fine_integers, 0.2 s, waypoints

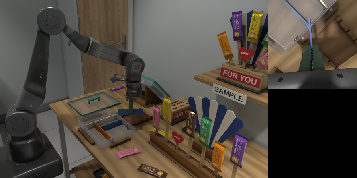R 496 -183 87, -4 5 -100, 63 77 1, 2. Base. Camera -69 -975 628, 54 74 -41, 81 -59 1
49614,-18330,8675,-10404,-29067,-449,170,0,0,0

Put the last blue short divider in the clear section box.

42261,-20623,8155,-1847,-30511,-93,0,-26,-17,1
